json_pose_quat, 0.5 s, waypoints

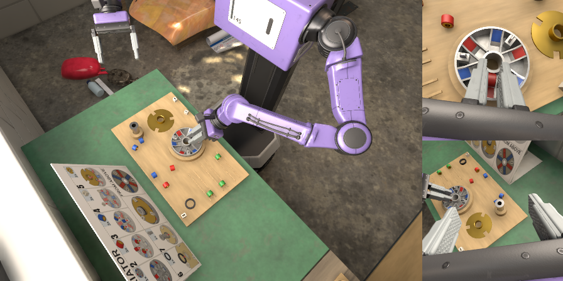R 510 -210 1068, 48 64 -59, 80 -60 0, 94. L 475 58 845, 52 -40 -76, -62 -79 0, 18. Base. Camera 791 377 1714, -36 -27 -89, -67 74 5
{"right": {"position": [0.510, -0.210, 1.068], "rotation": [0.200, -0.798, -0.401, -0.403], "gripper": 0.094}, "left": {"position": [0.475, 0.058, 0.845], "rotation": [0.113, 0.886, -0.305, 0.330], "gripper": 0.018}, "base": [0.000, 0.000, 0.000]}

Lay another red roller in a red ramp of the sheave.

{"left": {"position": [0.556, 0.084, 0.868], "rotation": [0.080, 0.898, -0.198, 0.386], "gripper": 0.032}}
